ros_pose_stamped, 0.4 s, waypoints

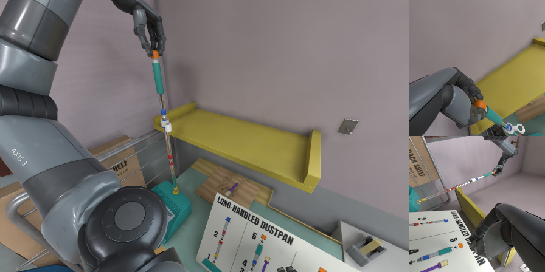R 328 41 1071, 61 60 -52, -3 67 74, 0, tips 15 38 123, 24 48 124, 6 50 124, -13 51 121. L 315 549 1551, 5 -7 -100, -97 -25 -3, 15, tips 17 -30 123, 25 -61 125, 6 -62 124, -13 -56 121. Head 50 31. Camera 109 69 1554, 55 66 -52, 77 -64 0
right_pose: {position: {x: 0.3276, y: 0.0406, z: 1.0715}, orientation: {x: 0.116, y: 0.863, z: 0.389, w: 0.300}}
right_gripper: {position: 0.0000}
right_thumb: {thumb_x: 0.0152, thumb_y: 0.0379, thumb_z: 0.1228}
right_index: {index_x: 0.0236, index_y: 0.0484, index_z: 0.1242}
right_middle: {middle_x: 0.0056, middle_y: 0.0499, middle_z: 0.1241}
right_ring: {ring_x: -0.0129, ring_y: 0.0513, ring_z: 0.1212}
left_pose: {position: {x: 0.3152, y: 0.5492, z: 1.5513}, orientation: {x: 0.790, y: -0.612, z: 0.040, w: 0.011}}
left_gripper: {position: 0.0150}
left_thumb: {thumb_x: 0.0166, thumb_y: -0.0301, thumb_z: 0.1232}
left_index: {index_x: 0.0247, index_y: -0.0607, index_z: 0.1247}
left_middle: {middle_x: 0.0056, middle_y: -0.0624, middle_z: 0.1242}
left_ring: {ring_x: -0.0134, ring_y: -0.0559, ring_z: 0.1212}
head: {pan: 0.873, tilt: 0.542}

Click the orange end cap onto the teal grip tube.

right_pose: {position: {x: 0.3272, y: 0.0404, z: 1.0716}, orientation: {x: 0.116, y: 0.863, z: 0.389, w: 0.301}}
right_gripper: {position: 0.0004}
right_thumb: {thumb_x: 0.0157, thumb_y: 0.0413, thumb_z: 0.1220}
right_index: {index_x: 0.0236, index_y: 0.0506, index_z: 0.1242}
right_middle: {middle_x: 0.0056, middle_y: 0.0495, middle_z: 0.1240}
right_ring: {ring_x: -0.0126, ring_y: 0.0514, ring_z: 0.1212}
left_pose: {position: {x: 0.3145, y: 0.5494, z: 1.5464}, orientation: {x: 0.790, y: -0.612, z: 0.041, w: 0.011}}
left_gripper: {position: 0.0001}
left_thumb: {thumb_x: 0.0206, thumb_y: -0.0540, thumb_z: 0.1142}
left_index: {index_x: 0.0237, index_y: -0.0438, index_z: 0.1178}
left_middle: {middle_x: 0.0056, middle_y: -0.0555, middle_z: 0.1214}
left_ring: {ring_x: -0.0136, ring_y: -0.0559, ring_z: 0.1212}
